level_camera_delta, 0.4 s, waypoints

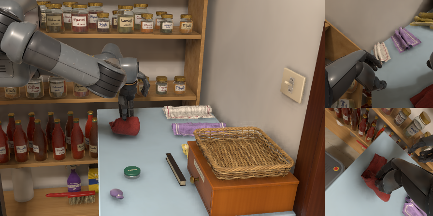R -132 551 1302, 8 93 -35, -18 36 91, 0, tips 18 44 120, 25 60 125, 6 59 125, -13 53 121. L -89 508 1486, 8 100 2, -94 8 -32, 42, tips 16 -17 123, 26 -75 125, 6 -76 125, -15 -76 121. Base. Camera 630, 1 36 93, 100 -4 0

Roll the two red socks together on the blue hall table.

R495509528484489496500t503522489i498481492m500490495r500499500 L499501500500500500499t500500501i500500500m500501500r500500500 B500500499
